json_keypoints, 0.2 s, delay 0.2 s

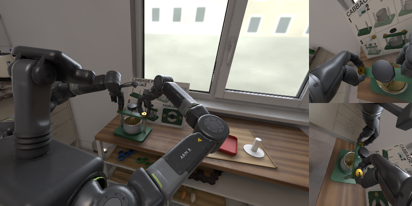R 586 -47 154, 0 0 -100, 29 96 0, 21, tips 15 28 124, 24 65 126, 6 63 125, -10 42 57, -22 42 51. L 587 108 154, 1 0 -100, -86 -51 0, 21, tips 12 -28 123, 24 -63 125, 7 -66 125, -10 -43 56, -22 -42 51. Base. Camera -25 -341 539, 84 33 -43, 38 -93 3
{"right": {"points": [585.3, -46.8, 273.8, 579.7, -66.4, 153.8, 591.7, -27.4, 153.8], "thumb": [15.0, 28.3, 124.1], "index": [23.7, 64.9, 125.7], "middle": [5.9, 63.2, 125.0], "ring": [-10.2, 41.5, 56.6], "little": [-21.7, 41.5, 51.3]}, "left": {"points": [586.5, 107.8, 274.5, 569.6, 97.1, 154.4, 604.8, 117.9, 154.5], "thumb": [12.4, -28.4, 123.3], "index": [23.7, -62.7, 124.8], "middle": [6.7, -65.8, 125.0], "ring": [-10.4, -42.6, 55.7], "little": [-21.9, -41.6, 50.9]}, "base": [0.0, 0.0, 0.000]}

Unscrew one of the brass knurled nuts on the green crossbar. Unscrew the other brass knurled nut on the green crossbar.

{"right": {"points": [583.9, -46.7, 273.5, 581.1, -59.6, 153.5, 586.3, -34.7, 153.5], "thumb": [17.3, 47.6, 118.3], "index": [21.9, 51.4, 121.6], "middle": [5.9, 54.7, 122.0], "ring": [-10.3, 43.7, 55.5], "little": [-21.1, 40.9, 51.4]}, "left": {"points": [586.6, 108.8, 273.0, 576.9, 101.3, 153.0, 596.9, 115.8, 153.0], "thumb": [18.7, -62.1, 109.3], "index": [21.7, -46.8, 119.2], "middle": [5.3, -47.0, 116.8], "ring": [-10.7, -42.8, 55.6], "little": [-21.5, -41.4, 51.2]}}
